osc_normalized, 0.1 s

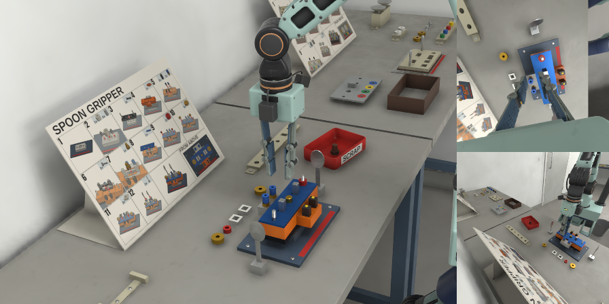R 448 21 130, 0 0 -100, -98 18 0, 30. Base. Camera 122 1139 814, 32 -82 -48, -94 -32 -8

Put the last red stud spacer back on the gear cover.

[0.112, 0.086, -0.006, 0.000, 0.000, 0.000, 0.57, 0.000, 0.000, 0.000]
